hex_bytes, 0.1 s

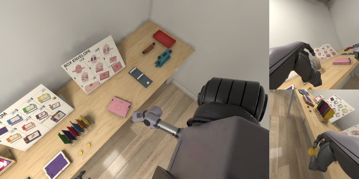R 19 939 127, 0 100 1, -100 0 -3, 14, tips 15 25 108, 23 65 109, 5 44 65, -12 42 57, -28 40 52. L -264 791 -184, 15 63 76, 31 70 -64, 37, tips 16 -11 115, 24 -82 116, 5 -44 74, -11 -40 66, -27 -38 59. Base. Camera 1768, 0 93 38, 100 0 0

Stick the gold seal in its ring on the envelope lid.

800800800800800800FFF8008008008008008008008008008008008008008008008008008008008008009D28008008008008008008008008008008008008008008008017EF801
